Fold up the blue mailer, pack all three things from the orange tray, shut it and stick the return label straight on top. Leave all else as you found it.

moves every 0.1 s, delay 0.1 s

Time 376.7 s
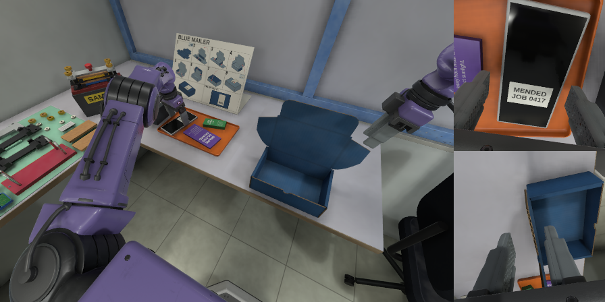C548 R592588339476597508453496412034e574526257 L443635420509599510423500564085e448555335

R499499498
R499499498
R499499498
hold
hold
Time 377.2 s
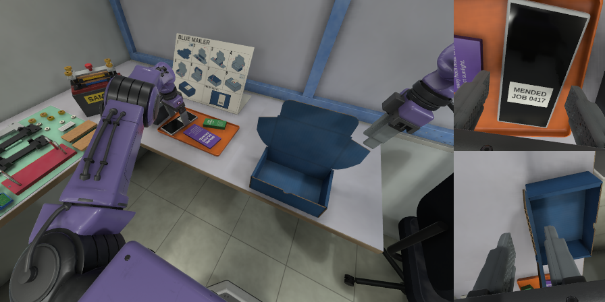C548 R592588339476597509453496412034e573525257 L444634420509599511423500564085e448555335

hold
L499506500499500501500
L498511500497500502500
L498517500
L499517500
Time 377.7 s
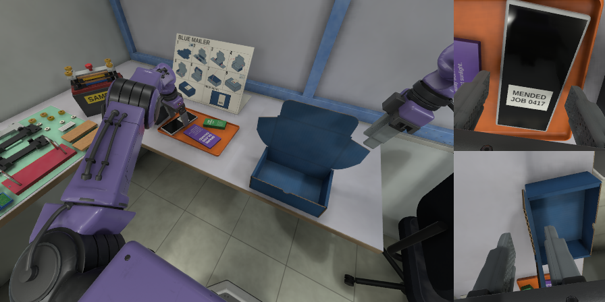C548 R592588338476597509453496412034e573525257 L443637420507599508423500564085e448558336

L500514500
L500508500
hold
hold
hold
L500500500500500500493
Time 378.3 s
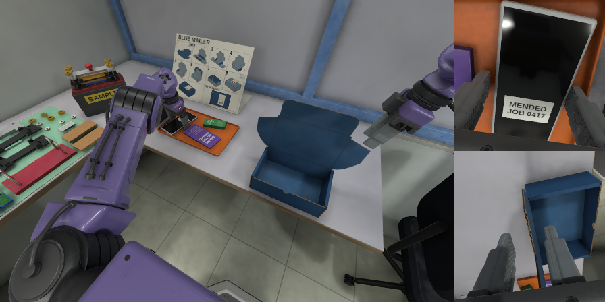C548 R592588338476597509453496412034e573525257 L443641420507599508423500564085e448561336

hold
hold
L500500500500500500493
hold
hold
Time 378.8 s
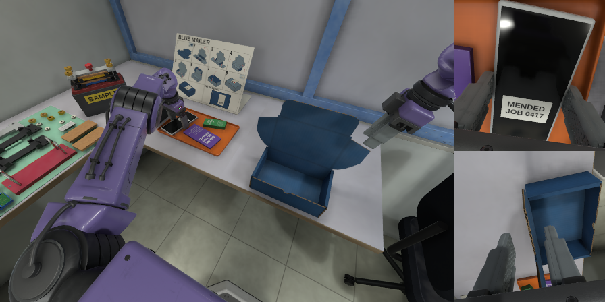C548 R592588338476597509453496412034e573525257 L443641420507599508423500564076e448561336

L501497499
L506480494500501500493
L514463487500503500500
L527457474500508500500e524443481
L538464461500513500500
R501499498 L545476453500517501500
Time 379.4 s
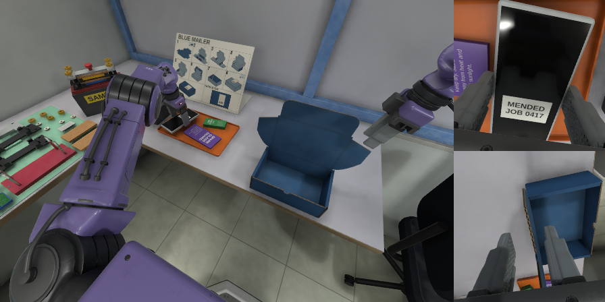C548 R592588338476597508453496412034e574525256 L448632416508599508426500567076e454547331

L548484450500518501500
L548488449499519500500
L548489449499518500500
L547489449499518500500e524467466
L547489450500518500500e524471465
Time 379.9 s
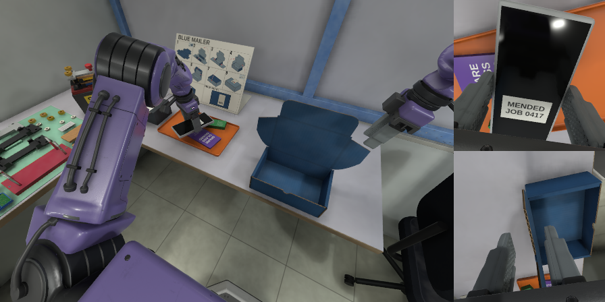C548 R592588338476597508453496412034e573525256 L466626397509599506444500583076e464529319

L547490450500517500500e523474465
L547490451499517500500e520477466
L546491452499517500500e517479467
L545490453499517500500e515482467
L544491454499517500500e514484467
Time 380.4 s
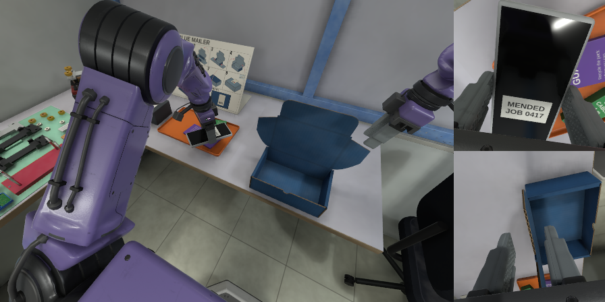C548 R592588338476597508453496412034e573525256 L484622378509599504464500593076e472520305

L544491454499516500500e513486467
L544491455499516500500
L544491456500516499500e503487474
L546493460500517499500e499489481
L548495464500518499500e496492490
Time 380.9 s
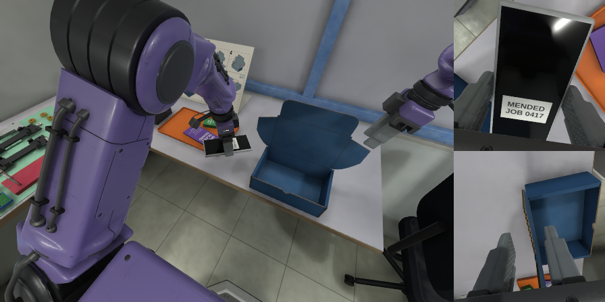C548 R592588338476597508453496412034e573525256 L500619361510599502485500599076e475514294

L550496470499519500500e499498497
L552498474499519500500e500501503
L552498477500519500500
L552499478500519499500e506507506
Re497501502 L551499478500518499500e508508507
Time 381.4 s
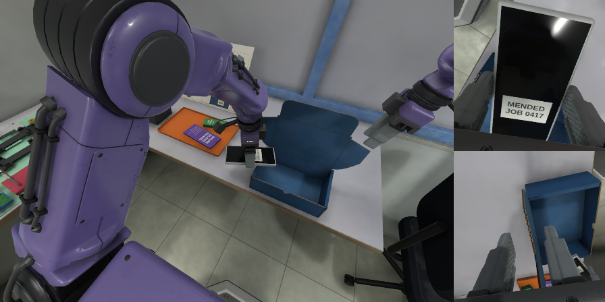C548 R592588338476597508453496412034e573525256 L520618349510600499511500599076e476515293

L550499478500518499500e507510511
L550499479500518499500e508511512
L549499479500518500500e512513511
L548499480500518500500e513515512
L545499481500516500500e514516510
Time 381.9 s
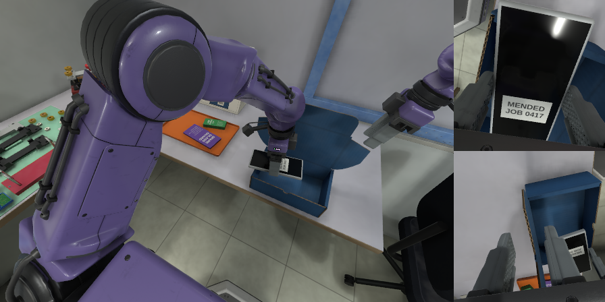C548 R592588338476597508453496412034e573525257 L540618340509599496535500594076e480520297

L533499486500512499500
hold
hold
hold
hold
